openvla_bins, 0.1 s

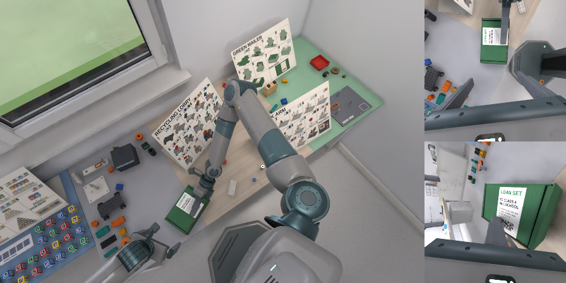R -92 337 1072, -37 86 34, 41 -18 89, 0. L -201 395 925, 14 21 97, 92 32 -20, 128. Base. Camera 1197, -8 -41 -91

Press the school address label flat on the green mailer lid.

133 114 120 131 125 124 28 128 128 128 128 128 128 255 128 128 128
